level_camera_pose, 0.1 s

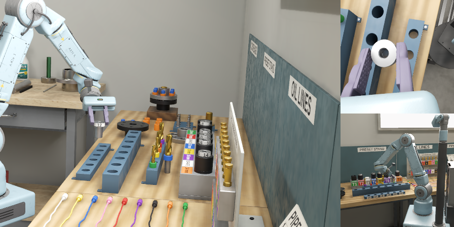R -222 396 1775, 22 65 -73, -96 0 -29, 35. Base. Camera 563, 1 20 98, 100 -6 0
R445599694522565427404500471035 B500500500

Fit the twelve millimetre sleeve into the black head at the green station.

R455596701534565432411500455000
